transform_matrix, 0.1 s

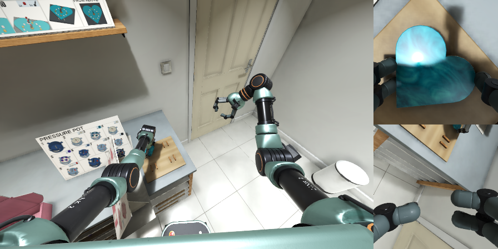R 624 -202 1155, 12 60 -79, 44 68 58, 28, tips 0 -23 130, 12 22 131, -12 23 131. L 610 240 833, 8 21 -97, 93 -37 0, 79, tips 0 50 146, 12 -47 147, -12 -46 146. Base. Head -3 48. Camera 134 -5 1620, 67 -3 -75, -5 -100 0
right matrix: -0.890 0.438 0.124 0.624 0.419 0.683 0.598 -0.202 0.177 0.584 -0.792 1.155; gripper: 0.028; thumb: 0.000 -0.023 0.130; index: 0.012 0.022 0.131; middle: -0.012 0.023 0.131
left matrix: 0.361 0.929 0.083 0.610 0.905 -0.370 0.211 0.240 0.227 -0.001 -0.974 0.833; gripper: 0.079; thumb: 0.000 0.050 0.146; index: 0.012 -0.047 0.147; middle: -0.012 -0.046 0.146
base: 0.000 0.000 0.000
head: -0.051 0.839

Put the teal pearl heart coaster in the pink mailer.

right matrix: -0.890 0.438 0.124 0.624 0.420 0.684 0.597 -0.202 0.177 0.583 -0.793 1.155
left matrix: 0.361 0.929 0.082 0.611 0.904 -0.371 0.211 0.241 0.227 -0.002 -0.974 0.848; gripper: 0.065; thumb: 0.000 0.037 0.145; index: 0.012 -0.037 0.146; middle: -0.012 -0.035 0.146
